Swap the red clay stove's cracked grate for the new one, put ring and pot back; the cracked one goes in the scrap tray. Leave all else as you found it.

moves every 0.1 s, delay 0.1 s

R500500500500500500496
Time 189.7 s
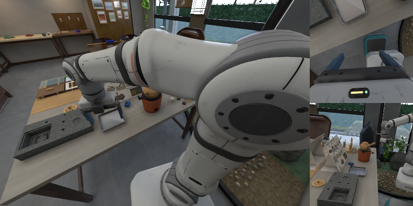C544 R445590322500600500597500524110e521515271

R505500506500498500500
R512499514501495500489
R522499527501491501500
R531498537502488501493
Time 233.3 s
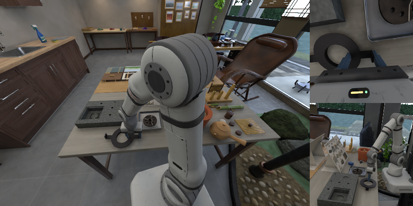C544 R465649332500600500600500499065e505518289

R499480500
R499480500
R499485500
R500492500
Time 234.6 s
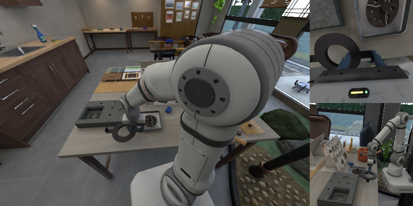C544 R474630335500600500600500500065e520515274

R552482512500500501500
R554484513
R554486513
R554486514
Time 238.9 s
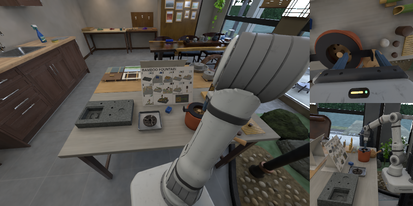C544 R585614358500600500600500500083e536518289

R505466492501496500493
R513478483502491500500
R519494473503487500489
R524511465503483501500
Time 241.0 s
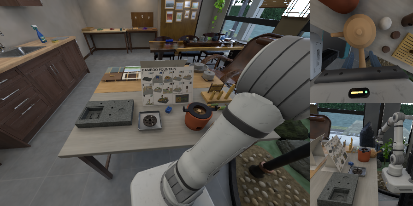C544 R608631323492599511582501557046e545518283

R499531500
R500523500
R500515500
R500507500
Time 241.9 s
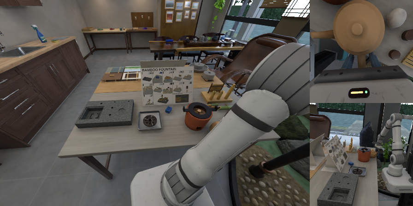C544 R608645323492599511582500557046e554521287

R500500500500500500460
R500499500500500500467
hold
R500498500
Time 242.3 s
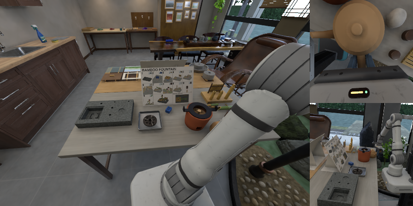C544 R608645323492599511582500557023e554521287

R500493500
R500484500
R500472500501500500500
R500461500
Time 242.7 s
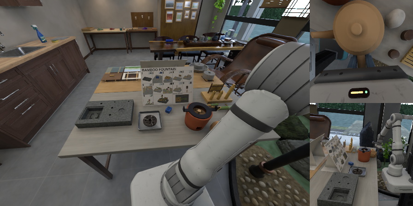C544 R608642323492599510582500557023e550520285

R500455500
R500456500
R500464500
R500474500
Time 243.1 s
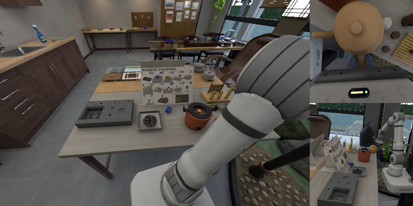C544 R608625323492599511582500557023e541517280

R500486500
hold
hold
R499489501
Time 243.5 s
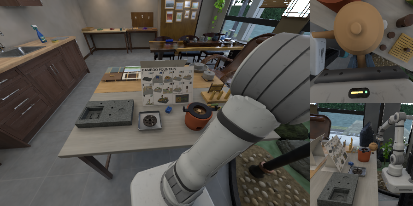C544 R608620323492599511582500557023e540517280

R498476502
R493461505501500501500
R486456510
R474461518
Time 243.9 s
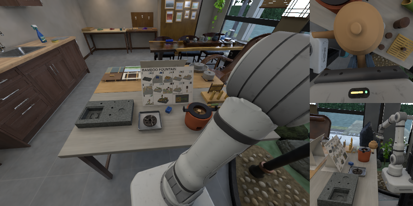C544 R606610324492599511582500557023e533516277

R462474526501500501500
R454488532
R451499534502500502500
R453508532
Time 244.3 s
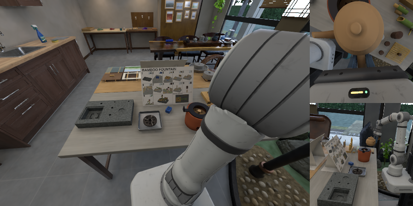C544 R594601333492599511582500557023e527515274

R459514528
R472518520
R485518511
R495512504
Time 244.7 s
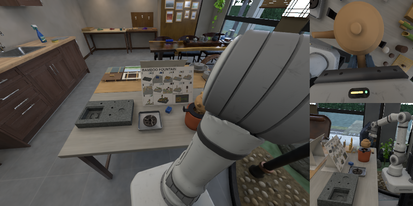C544 R577607345491599512582501557023e525515274

hold
hold
hold
R500503500
R499506500
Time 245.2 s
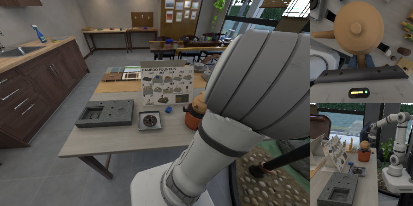C544 R577609346491599512582501557023e525515274

R499507500
R500505500
R500505499
R500505499
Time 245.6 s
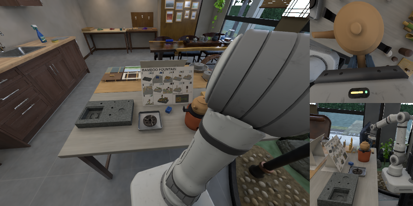C544 R577612346491599512582501557023e526515275

hold
hold
hold
R500499500501500500500
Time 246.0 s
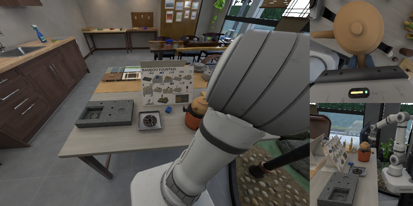C544 R577613346490599513582501557023e526515275

hold
hold
hold
R500500500500500500523
hold
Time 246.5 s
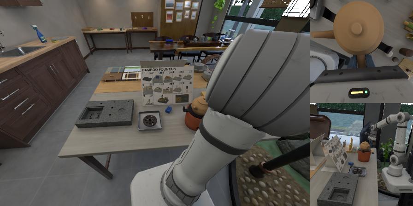C544 R577613346490599514582500557023e526515275

hold
hold
hold
hold
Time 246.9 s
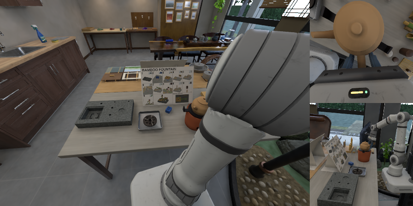C544 R577613346490599513582500557046e526515275

R500495500499500500504
R500485500
R501471499500499500505
R503456495
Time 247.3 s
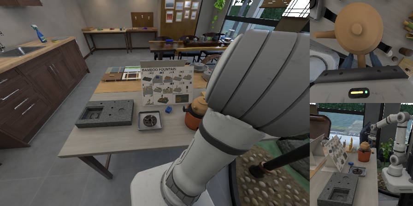C544 R577610346490599513582501557050e526515274

R507446490500500500504
R513445482
R517453478
R515466480
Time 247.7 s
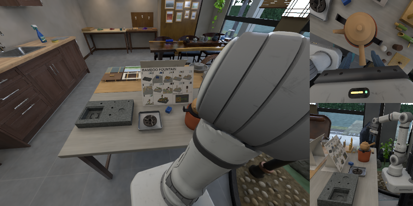C544 R579591342490599513582501557059e521515269

R510478486
R505490493
hold
hold
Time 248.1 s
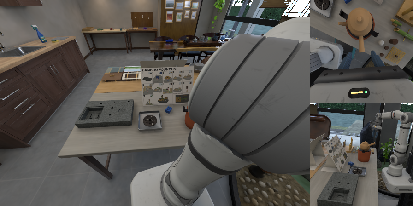C544 R584581335490599513582501557059e519515268

hold
hold
R500500500
hold
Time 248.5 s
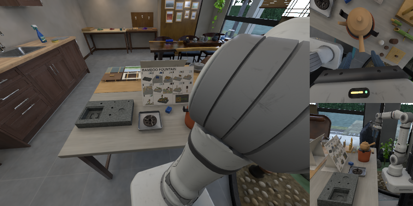C544 R584581335490599513582501557059e519515268

hold
hold
hold
hold
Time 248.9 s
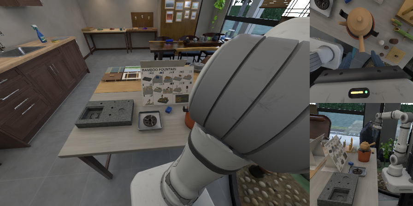C544 R584581335490599513582501557059e519515268

done
